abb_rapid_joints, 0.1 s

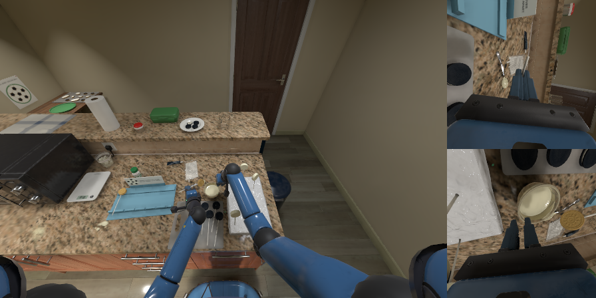R joints -19 24 75 10 -78 8, 619 9 1004, 29 28 -92, -21 95 22, 15. L joints -21 -6 101 -55 -52 -41, 563 189 1044, 83 38 -40, 46 -7 89, 3. Torso joints 845. Base. Camera 112 -1 1776, 72 -2 -69, -2 -100 0
T_ROB_R: MoveAbsJ [-18.9,24.2,75.3,9.9,-78.1,8.3], vmax, fine, tool0;
T_ROB_R: g_MoveTo 15.4;
T_ROB_L: MoveAbsJ [-20.6,-6.2,100.9,-55.2,-52.3,-41.3], vmax, fine, tool0;
T_ROB_L: g_MoveTo 3.4;
Set_torso [845.0];
Set_base [0.0,0.0,0.0];

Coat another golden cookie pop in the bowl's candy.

T_ROB_R: MoveAbsJ [-18.9,24.3,75.2,9.8,-78.1,8.4], vmax, fine, tool0;
T_ROB_L: MoveAbsJ [-24.1,-5.3,99.0,-58.1,-50.6,-41.5], vmax, fine, tool0;
T_ROB_L: g_MoveTo 6.0;
Set_base [-0.1,0.1,0.0];
